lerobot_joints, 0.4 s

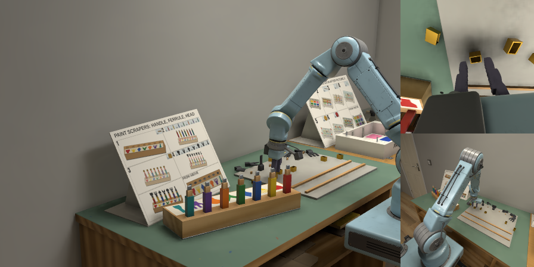R joints 9 38 21 110 -33 36 4, 556 53 895, 9 2 -100, 23 -97 0, 29. Torso joints 519. Base. Camera -519 1579 1526, 66 -70 -26, -73 -69 0
{"j1.pos": 9.5, "j2.pos": 37.9, "j3.pos": 20.8, "j4.pos": 110.3, "j5.pos": -32.8, "j6.pos": 35.5, "j7.pos": 4.2, "grip.pos": 40, "t1.pos": 519.1, "forward.pos": 0.0, "left.pos": 0.0, "turn_left.pos": 0.0}

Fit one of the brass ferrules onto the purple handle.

{"j1.pos": 9.2, "j2.pos": 39.1, "j3.pos": 20.2, "j4.pos": 109.8, "j5.pos": -33.0, "j6.pos": 34.7, "j7.pos": 4.6, "grip.pos": 40, "t1.pos": 519.0, "forward.pos": 0.1, "left.pos": 0.2, "turn_left.pos": 0.0}
